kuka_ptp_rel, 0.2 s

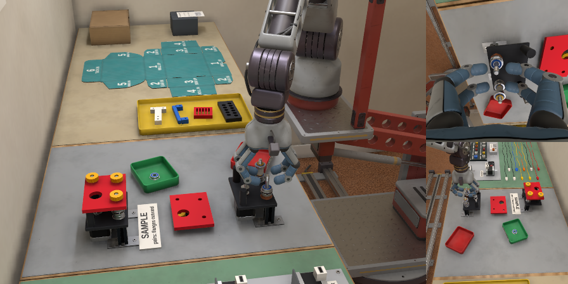R joints -61 34 95 0 51 66, 586 510 890, -1 -1 -100, 100 -8 -1, 27, tips 18 -22 131, 18 21 131, -18 22 131, -18 -21 130. Torso joints 342. Camera 839 1392 1502, -14 -86 -50, -99 16 0

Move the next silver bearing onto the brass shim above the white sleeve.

PTP_REL {A1 -0.09, A2 1.00, A3 0.43, A4 0.00, A5 -1.43, A6 0.09}
GRIP(24.8)
SET_thumb({thumb_x 0.0, thumb_y 2.3, thumb_z 0.0})
SET_index({index_x 0.0, index_y -1.9, index_z -0.1})
SET_middle({middle_x 0.0, middle_y -1.6, middle_z 0.1})
SET_ring({ring_x 0.0, ring_y 2.1, ring_z 0.1})
